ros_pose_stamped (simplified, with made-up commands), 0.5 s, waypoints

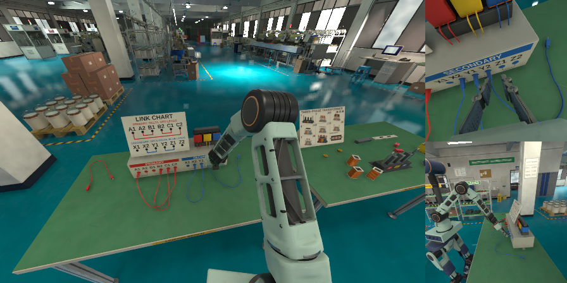R 621 203 92, 56 14 -82, 24 -97 -1, 28. Base. Camera 6 143 751, 79 7 -61, 9 -100 0
pose: {position: {x: 0.6205, y: 0.2027, z: 0.0921}, orientation: {x: -0.946, y: -0.114, z: -0.299, w: 0.040}}
gripper: {position: 0.0279}
base: {forward: 0.0000, left: 0.0000, turn_left: 0.000}

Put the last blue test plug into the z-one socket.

pose: {position: {x: 0.6426, y: 0.0535, z: 0.1075}, orientation: {x: -0.949, y: 0.037, z: -0.312, w: -0.007}}
base: {forward: 0.0001, left: 0.0000, turn_left: 0.000}
